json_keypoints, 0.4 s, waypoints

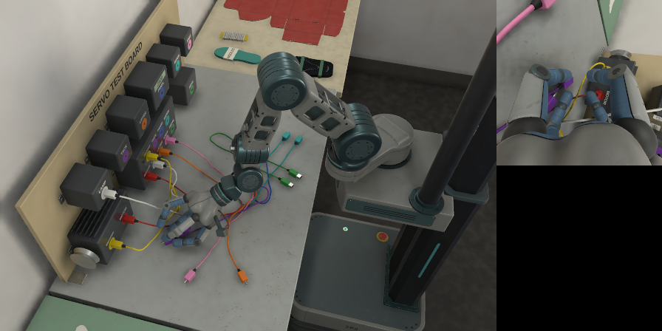R 578 382 863, 68 50 -53, 72 -35 59, 43, tips 0 -31 157, 31 0 157, 0 31 157, -31 0 157. Base. Camera 223 992 1932, 15 -63 -76, -97 -24 1
{"arm": {"points": [496.4, 321.2, 927.1, 555.2, 392.7, 844.5, 600.9, 370.6, 882.1], "thumb": [0.0, -31.3, 157.4], "index": [31.1, 0.0, 157.2], "middle": [0.0, 30.9, 157.3], "ring": [-31.2, 0.0, 157.4]}, "base": [0.0, 0.0, 0.000]}

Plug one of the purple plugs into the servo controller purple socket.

{"arm": {"points": [498.8, 321.9, 914.9, 557.2, 393.7, 832.1, 603.6, 371.2, 870.2], "thumb": [0.0, -31.1, 157.6], "index": [31.9, 0.0, 157.4], "middle": [0.0, 31.2, 157.4], "ring": [-31.2, 0.0, 157.6]}, "base": [0.3, 0.0, -0.001]}
